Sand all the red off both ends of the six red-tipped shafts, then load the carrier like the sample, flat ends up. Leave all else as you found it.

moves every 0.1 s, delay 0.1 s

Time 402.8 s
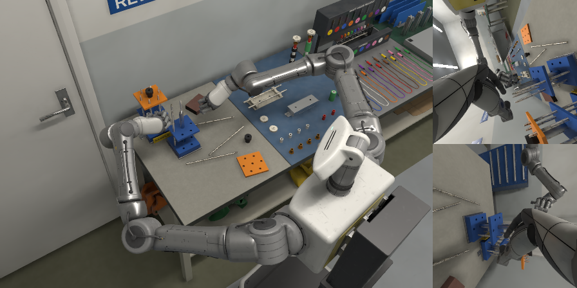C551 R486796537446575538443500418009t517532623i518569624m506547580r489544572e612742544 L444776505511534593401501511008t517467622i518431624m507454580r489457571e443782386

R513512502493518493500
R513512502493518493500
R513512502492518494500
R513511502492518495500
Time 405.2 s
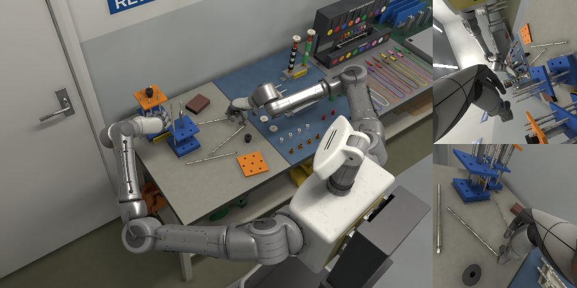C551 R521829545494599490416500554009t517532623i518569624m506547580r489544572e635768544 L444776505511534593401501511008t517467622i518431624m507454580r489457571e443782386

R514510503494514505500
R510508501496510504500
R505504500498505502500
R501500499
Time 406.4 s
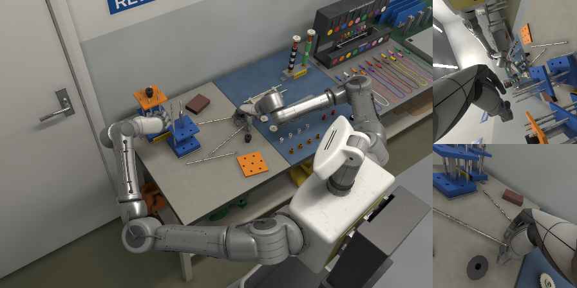C551 R525840546486598484427500568009t517532623i518569624m506547580r489544572e640778542 L444776506511534593401501511008t517467622i518431624m507454580r489457571e443782386

hold
hold
Ri500499500
Rt500502500i500498500
Rt501505500i501495500
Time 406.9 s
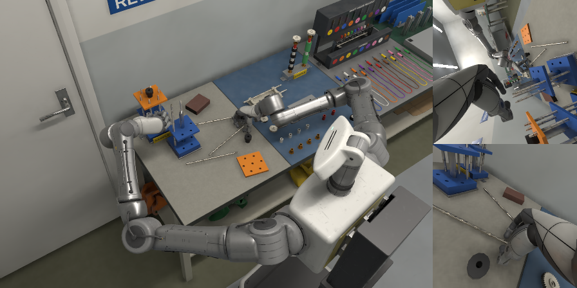C551 R525841546486598485427500568009t517533622i518569624m506547580r489544572e640778541 L444776505511534593401500511008t517467622i518431624m507454580r489457571e443782386

hold
Rt501505500i501495500
Rt501505500i500495500
Rt501505500
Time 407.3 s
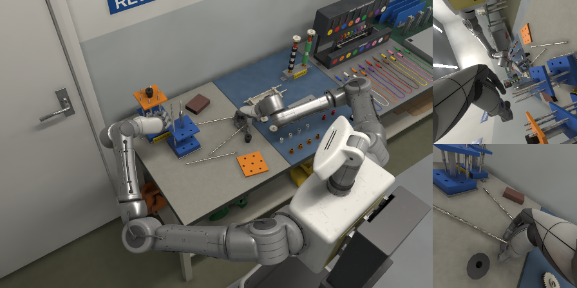C551 R525841546486598485427500568001t518538622i519564624m506547580r489544572e640778541 L444776505511534593401500511008t517467622i518431624m507454580r489457571e443782386

Rt501505500i500495500
Rt501505500
Rt500502499i500498499
Rt500504498i501496498m500500498r500500498
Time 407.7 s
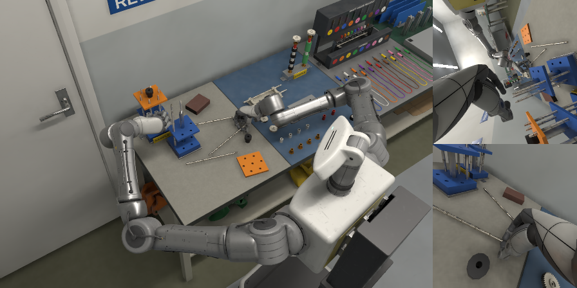C551 R525841546486598485427500568000t518542623i519561624m506547580r489544572e640778541 L444776505511534593401500511008t517467622i518431624m507454580r489457571e443782386

Rt500504498m500500497r500500497
Rt500505498i501495498m500500497r500500497
Rt500505499m500500497r500500497
Rt500505499r500501497
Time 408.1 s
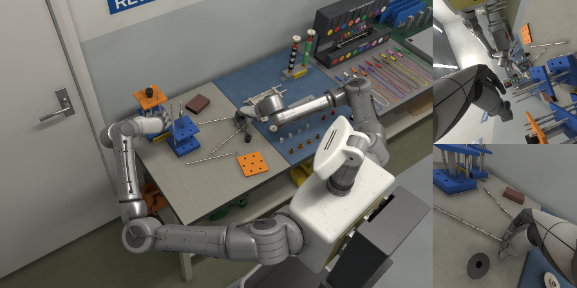C551 R525841546486598485427500568000t518542622i520561623m507547577r489544569e640778541 L444776505511534593401500511008t517467622i518431624m507454580r489457571e443782386

Rt500505499m500500498
R500499499
R500494499502500498500
R499486498504500496500
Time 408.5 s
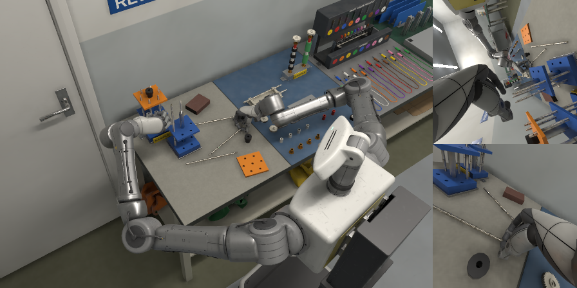C551 R525841546486598485427500568000t518543622i519561623m507547575r489545566e640778541 L444776505511534593401500511008t517467622i518431624m507454580r489457571e443782386

R498475497508500492500
R496467496511500489500t501506497i501494498m500500499r500500499
R493461496514499488500t501507497m500501498r500500498
R490461497515496487500t501508497i501493497m500500497
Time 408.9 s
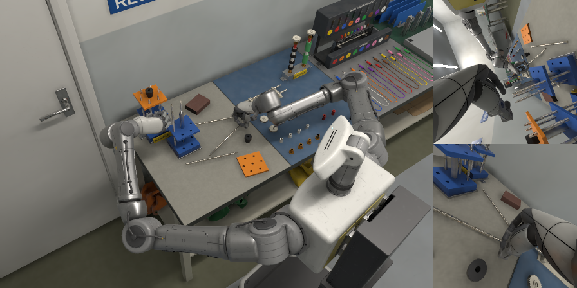C551 R524829545499600499426500568000t518543623i520560623m507547574r489545565e631770544 L444776505511534593401500511008t517467622i518431624m507454580r489457571e443782386

R486464499514493487500t501509496i501492496m500501497r500501498e465472506
R482467501514490488500t501510496i501491496r500501498
R481469502514489489500t501510495m500501498r500501498
R481471500514488490500t501510496m500500498r500501498
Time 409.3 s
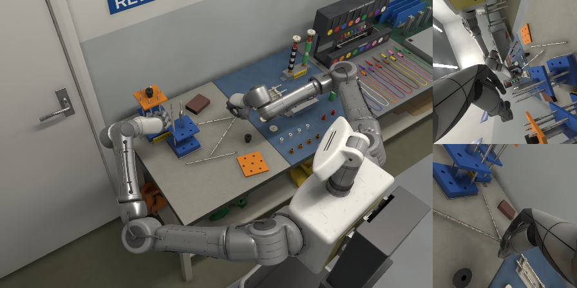C551 R519817546513598518420500560000t518543623i519560624m507548571r489546563e621762546 L444776505511534593401501511008t517467622i518431624m507454580r489457571e443782386

R481473497514488491500t501506498i501495498m500500498r500501498
R482475494514488492500
R483476492514488493500t501506497
R485477491515488493500t501506497
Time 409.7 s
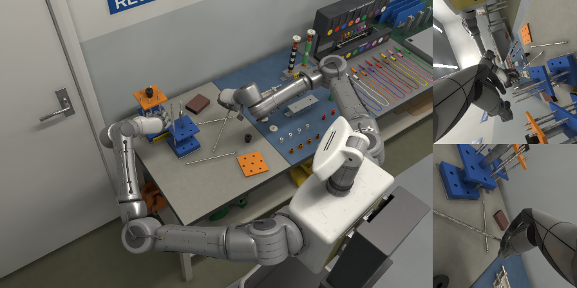C551 R511806546520590539411500545000t518543623i519560624m507548569r489547561e609755545 L444776505511534593401501511008t517467622i518431624m507454580r489457571e443782386

R487479489515488494500
R488481486516489494500e479485496
R491483484516489495500
R493485482516488495500
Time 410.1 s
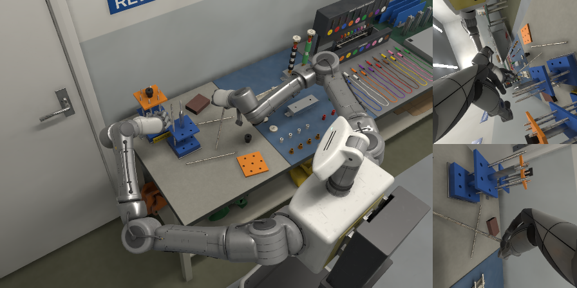C551 R505796541518575564404500528000t518543623i519560624m507548569r489547561e599748543 L444776505511534593401501511008t517467622i518431624m507454580r489457571e443782386

R496488481516488496500
R497489480516488497500
R501492479516488498500t501507497i501494497
R503493478516488498500t501508497i501493497
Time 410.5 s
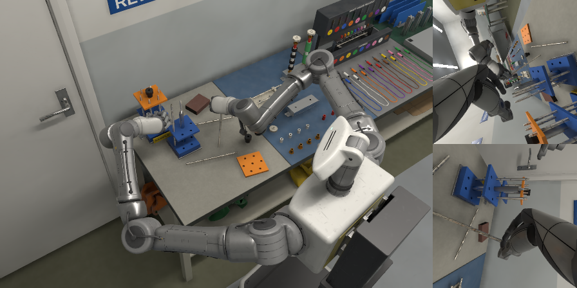C551 R503792535510560580401500513000t518543623i519560624m507548569r489547561e595746542 L444776505511534593401501511008t517467622i518431624m507454580r489457571e443782386

R506495478516489499500t501509496i501492496m500500499
R507492479515489499500t501510495i502491495
R502476487510489500500t501512495i502490495e504483499
R493457495505488500500t501513494i502489494
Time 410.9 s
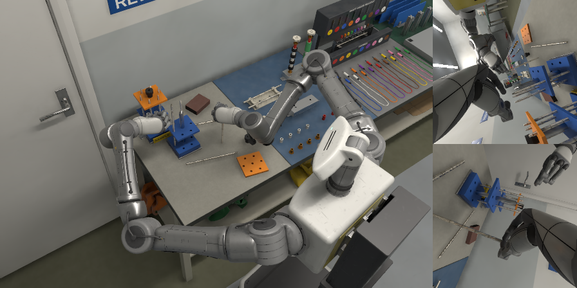C551 R504788527497541591400500496000t518543623i519560624m507548568r489547561e592746541 L444776505511534593401501511008t517467622i518431624m507454580r489457571e443782386

R485447500502485500500t501513494
R480448501501482500500t501513494r500500499
R478450502500480501500t501513494e526472499
R477452502500480501500t501513494
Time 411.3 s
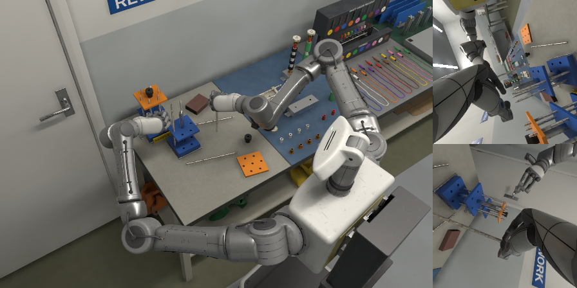C551 R495766527474538589404500471000t518543623i519560624m507548568r489547560e602730541 L444776505511534593401501511008t517467622i518431624m507454580r489457571e443782386

R477460502501479501500t501513494
R477471502501479501500t501513494
R477485503501479501500t501513494
R477495504500479501500t501513494
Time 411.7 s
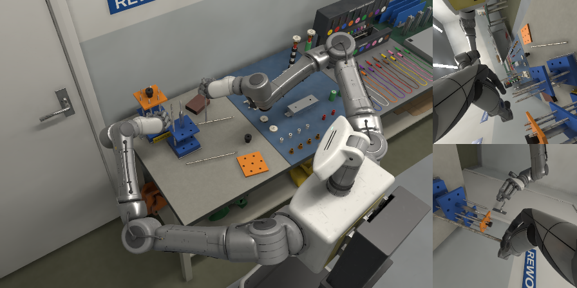C551 R485754527452536580414501449000t518543623i519560624m507548568r489547560e607726540 L444776505511534593401501511008t517467622i518431624m507454580r489457571e443782386

R477502503500479501500t501513494
R477505503500479502500t501513494
R480508503500481502500t501513494
R484510503500485501500t501513494
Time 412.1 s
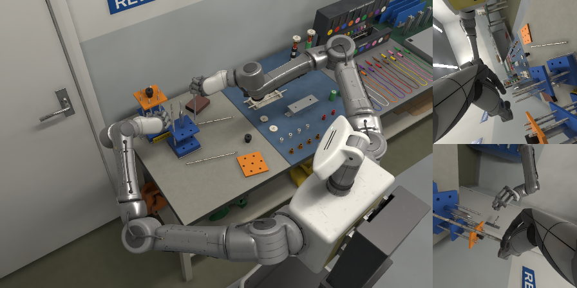C551 R475755527431535564432500426000t518543623i519560624m507548568r489547560e609730542 L444776505511534593401501511008t517467622i518431624m507454580r489457571e443782386

R491506501500491501500t501513494
Rt501513494
Rt501513494
Rt501513494
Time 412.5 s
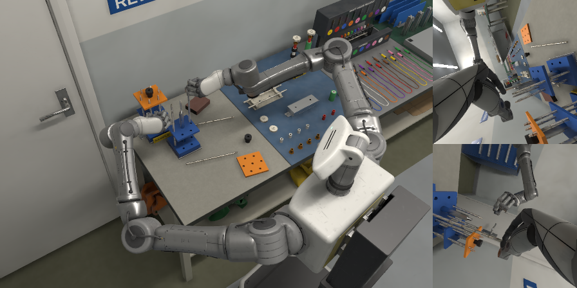C551 R471757527424534556441500419000t518543623i519560624m507548568r489547560e608733542 L444776505511534593401501511008t517467622i518431624m507454580r489457571e443782386

Rt501513494
R501500500t501513494
R502500499t501513494
R503501498t501513494
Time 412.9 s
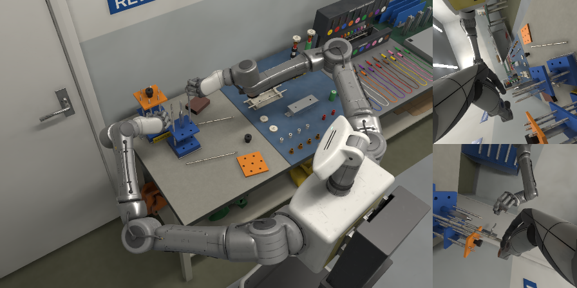C551 R471758528424534556441500420000t518543623i519560624m507548568r489547560e608734542 L444776505511534593401501511008t517467622i518431624m507454580r489457571e443782386

R503501498t501513494
R503502498t501513494
Rt501513494
R502503499t501513494
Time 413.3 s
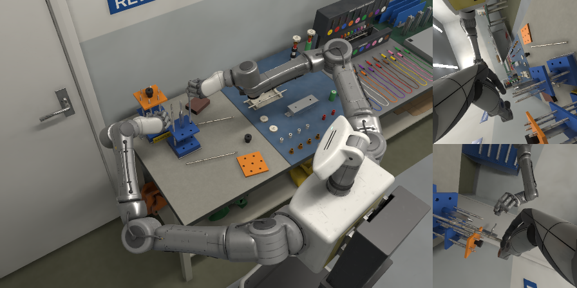C551 R471758527424534556441500420000t518543623i519560624m507548568r489547560e608734543 L444776505511534593401501511008t517467622i518431624m507454580r489457571e443782386

R502504499t501513494
R501506499t501513494
R501505499t501513494
Rt501513494
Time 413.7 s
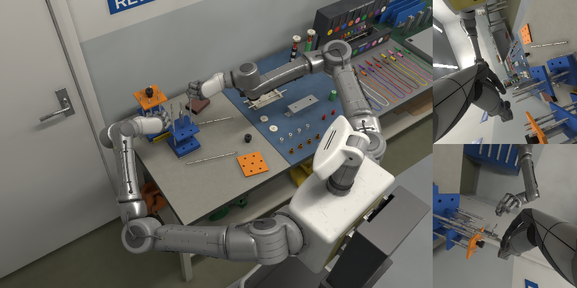C551 R471761527424534556441500420000t518543623i519560624m507548568r489547560e608736543 L444776505511534593401501511008t517467622i518431624m507454580r489457571e443782386

Rt501513494
Rt501513494
Rt501513494
R501501499t501513494
R501509500t501513494
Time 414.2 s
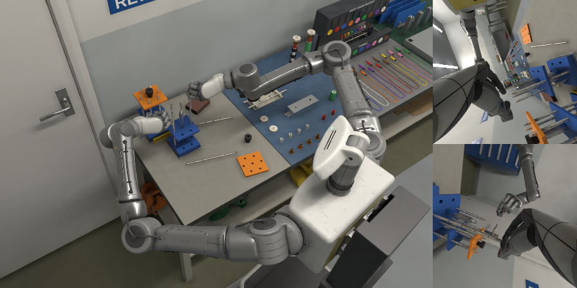C551 R472761527424534556441500420000t518543623i519560624m507548568r489547560e608737543 L444776505511534593401501511008t517467622i518431624m507454580r489457571e443782386

R501519500t501513494
R500529501t501513494
R499535501t501513494
R500536501t501513494
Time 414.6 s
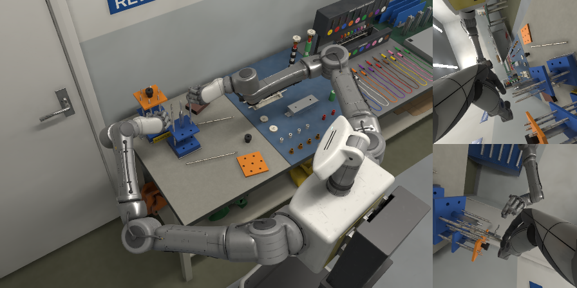C551 R471768527424534556441500419000t518543623i519560624m507548568r489547560e607744544 L444776505511534593401501511008t517467622i518431624m507454580r489457571e443782386

R501532500t501513494
R501524500t501513494
R501518500t501513494
R501515499t501513494
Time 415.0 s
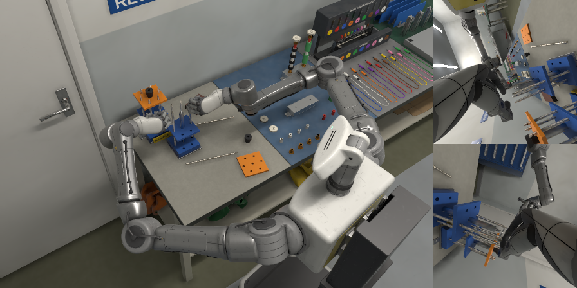C551 R471782528424534556441500420000t518543623i519560624m507548568r489547560e607757545 L444776505511534593401501511008t517467622i518431624m507454580r489457571e443782386

R501514499t501513494
R501508500t501513494
Rt501513494
Rt501513494
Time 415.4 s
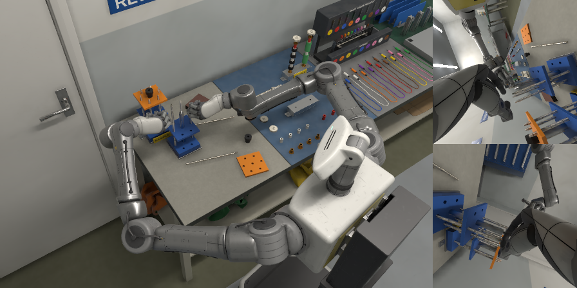C551 R471787528424534556441500420000t518543623i519560624m507548568r489547560e607762544 L444776505511534593401501511008t517467622i518431624m507454580r489457571e443782386

Rt501513494
Rt501510496i502492496 L500499498
Rt500503499i500497499 L492499492
Rt500499500i500501500 L483499484
L479499479
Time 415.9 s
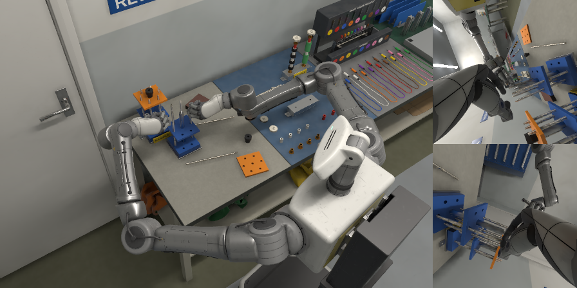C551 R471787528424534556441500420000t518543623i519560624m507548568r489547560e607762544 L442776503511534593401501511008t517467622i518431624m507454580r489457571e443782385

Rt500499500i500501500 L480499480
Rt500498500i500502500 L487499487e498495496
R502497499t499495500i499504500m500499505r500498504
R504484498t499492500i499507500m500498507r500497507
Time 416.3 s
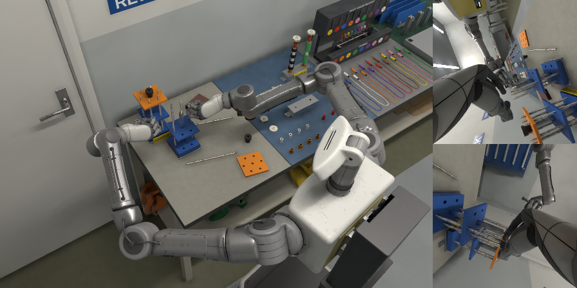C551 R471787527424534556441500420000t518541623i519562624m507548568r489547560e607762544 L434776497511534593401501511008t517467622i518431624m507454580r489457571e442781381

R506471496500501499500t499492499i499507500m500499509r500498508
R509473494498506497500i499504500m500500505r500499506e498462500
R511485491495512494500i500501500m500501504r500500505e493466498
R511499492493515493500e491478498
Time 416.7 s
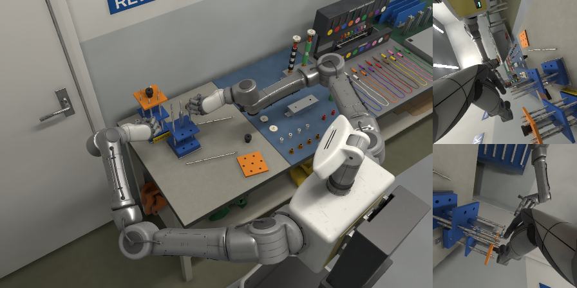C551 R473779526428537559436500423008t517533622i518569624m507547577r489544569e607753545 L435776497511534593401501511008t517467622i518431624m507454580r489457571e442780381

R511509493492517492500m500500502
R509512494492517493500m500500502
R510513494492517493500m500500502
R509513494491517494500
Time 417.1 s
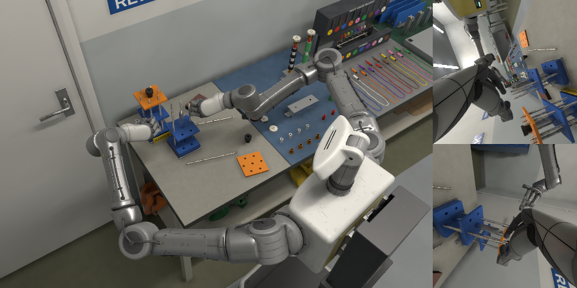C551 R478783524448551568420500440009t517532622i518569624m507547579r489544571e603746544 L435776497511534593401501511008t517467622i518431624m507454580r489457571e442780381

R509512494491517494500
R509512494490517495500
R509512495490516495500
R510513495490516496500
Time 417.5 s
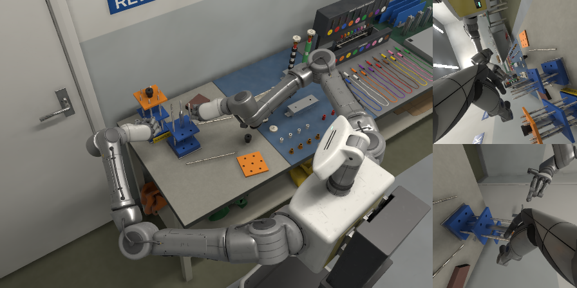C551 R482789522469564571408499460009t517532622i518569624m507547580r489544571e596746542 L435776497511534593401501511008t517467622i518431624m507454580r489457571e442780381

R510513496490517497500e486502496
R510513496490517497500
R509513496490517498500
R509513496489517499500
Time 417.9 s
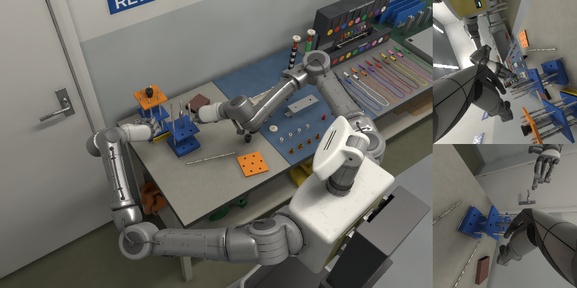C551 R486795520489575566402500483009t517532622i518569624m507547580r489544571e591746541 L435776497511534593401501511008t517467622i518431624m507454580r489457571e442780381

R510513497489517499500
R510513497489516500500
R510513497490516501500
R511513497490517501500
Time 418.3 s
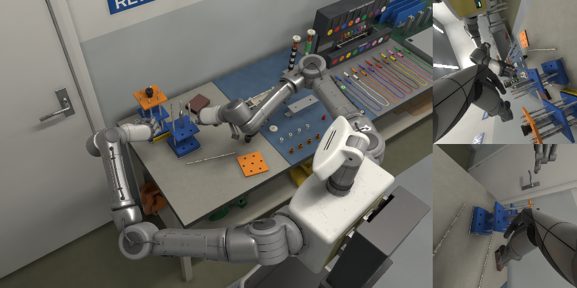C551 R490801518503584554400500506009t517532622i518569624m507547580r489544571e588750540 L435776497511534593401501511008t517467622i518431624m507454580r489457571e442780381

R511514497490517501500
R511513497490517503500e498512500
R511513497490516503500
R512513497490516504500
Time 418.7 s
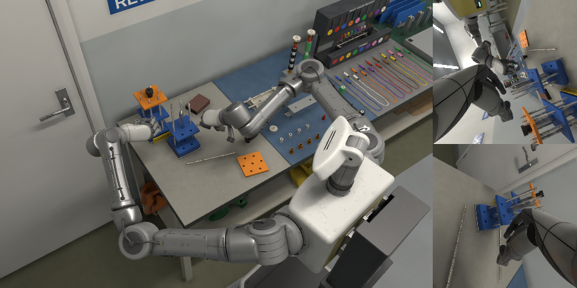C551 R495807517512591539405500530009t517532622i518569624m507547580r489544571e587756540 L434776497511534593401501511008t517467622i518431624m507454580r489457571e442780381

R512514497490516504500
R512514498490517505500
R512514498491517505500
R512514497492517506500
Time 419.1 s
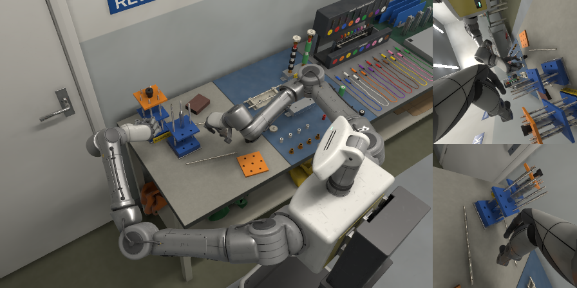C551 R499814515513597522414500552009t517532622i518569624m507547580r489544571e589762540 L435776497511534593401501511008t517467622i518431624m507454580r489457571e442780381

R512514497492516507500
R513514497492516507500
R513514497492517507500e510518500
R513514496493517508500
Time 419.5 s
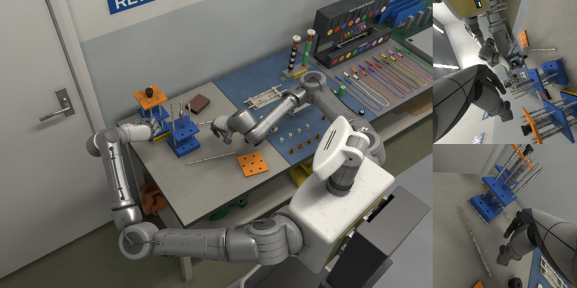C551 R504820513508599508429500570009t517532622i518569624m507547580r489544571e593771540 L435776497511534593401501511008t517467622i518431624m507454580r489457571e442780381

R513515497493516508500
R513515496494516509500
R513515496494517509500
R514515496495517509500
